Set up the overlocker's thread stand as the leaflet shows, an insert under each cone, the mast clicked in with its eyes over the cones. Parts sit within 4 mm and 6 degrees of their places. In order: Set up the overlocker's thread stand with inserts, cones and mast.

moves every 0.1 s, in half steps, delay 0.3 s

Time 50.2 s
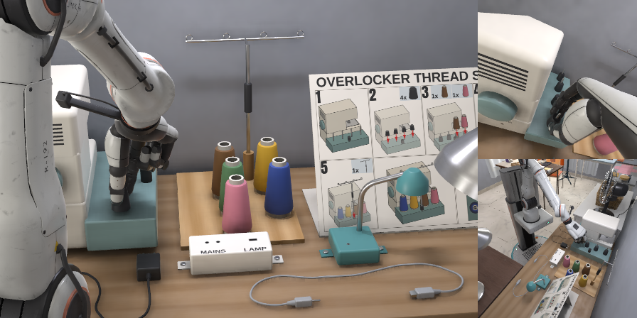C525 R445663561477597503507498600018t521547676i533584678m509587677r486561579l469559572e444544442

Rt500509498i499495499m499494498
Rt500503499i500498499m500498499
R501496498t500499500i500501500m500501500
Rt500499500i500502500m501502500
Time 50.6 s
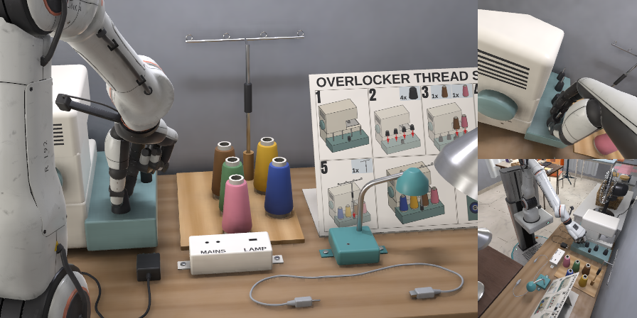C525 R445663561477597504507498600018t521547676i533584678m509587677r486561579l469559572e444544442

Rt500498500i500502500m500502500
R500498500t500498500i500502500m500502500
Rt500495500i500506500m500504500r500499502l500499502
Rt500499500i500503500m500501500
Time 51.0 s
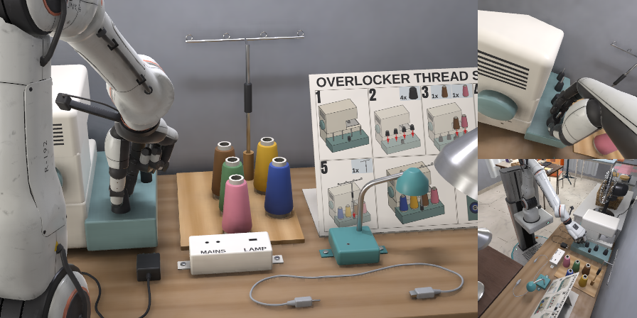C525 R445663560477597504507498600021t521545676i534586678m509589678r486561579l469559572e444544442

R501480498t501494500i500507500m500506500r500497509l501497507
R501454498t501490500i500510500m500510500r500498506l501498505
R513432509500504500500m500509500l502497505
R530426524500512500500r500500503l501498504
